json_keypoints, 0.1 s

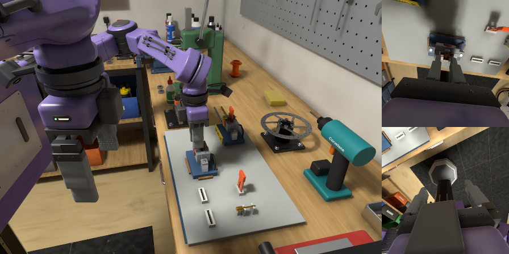R 346 -95 280, 0 0 -100, 0 -100 0, 94. L 489 202 104, 4 1 -100, 21 -98 0, 24. Base. Camera 483 -368 527, -2 83 -55, 100 1 -1
{"right": {"points": [345.9, -95.3, 400.3, 345.9, -38.3, 280.3, 345.9, -152.3, 280.3]}, "left": {"points": [483.4, 200.7, 223.6, 493.2, 180.7, 103.6, 483.9, 223.5, 103.7]}, "base": [0.0, 0.0, 0.000]}

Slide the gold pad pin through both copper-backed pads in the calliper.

{"right": {"points": [345.9, -95.4, 400.3, 346.0, -38.4, 280.3, 346.0, -152.4, 280.2]}, "left": {"points": [484.1, 197.9, 234.4, 494.0, 177.9, 114.5, 484.7, 220.7, 114.6]}, "base": [0.1, 0.0, 0.000]}
